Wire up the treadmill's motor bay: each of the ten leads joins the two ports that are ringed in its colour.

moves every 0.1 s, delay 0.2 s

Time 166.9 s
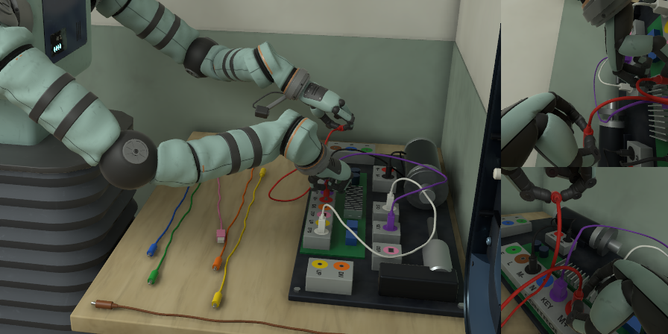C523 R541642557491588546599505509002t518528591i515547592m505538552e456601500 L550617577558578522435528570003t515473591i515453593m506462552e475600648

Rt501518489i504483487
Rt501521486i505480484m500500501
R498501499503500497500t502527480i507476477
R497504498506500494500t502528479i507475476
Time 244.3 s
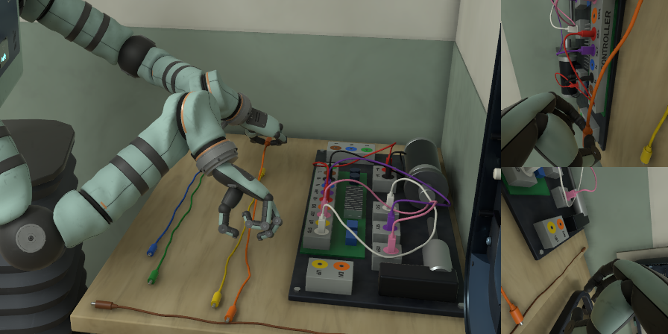C523 R502625481492588454599500483015t514520591i514559592m505537562e426617468 L515630597514572568402500521002t515473590i515453592m505463554e442593633

L516491532500498499500
L513494530499498500500
L507496518
L501497506500499500500
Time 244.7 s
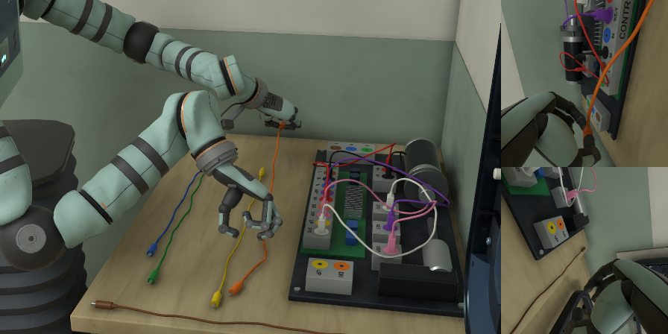C523 R502625481492588454599500483015t514520591i514559592m505537562e426617468 L523627611512572568402500518003t515473590i517453592m505463553e443587639

hold
hold
hold
hold
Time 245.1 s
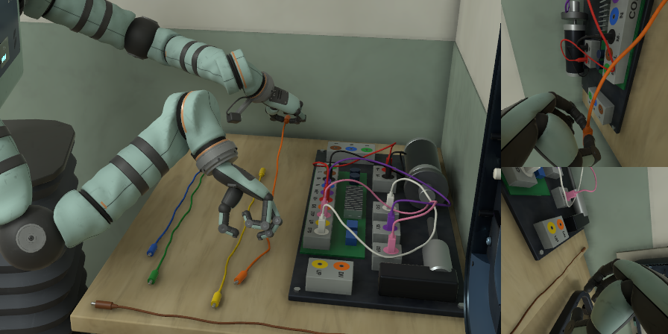C523 R502625481492588454599500483015t514520591i514559592m505537562e426617468 L524626614511572568401500516003t515473590i517453592m505463553e443587640

hold
R498499514500506500500
R497501527500511500500
R497505536500512500500 L499499501
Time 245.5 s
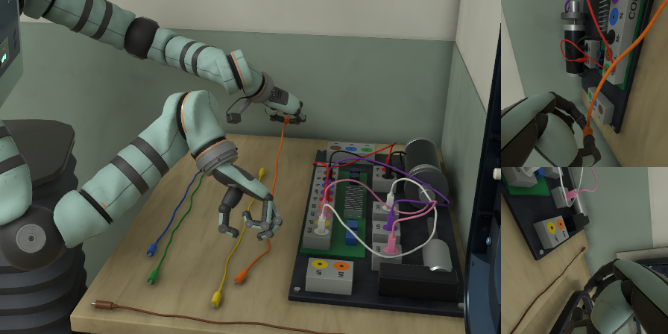C523 R501625483490588454598500480015t514520591i514559592m505537562e427618472 L524626613511572568401500516003t515473590i517453592m505463553e443587640

R496511538500510500500e504504537
R496520533500508499500e501502525
R496529524500507499500e498502516
R497536515500507500500e498502508
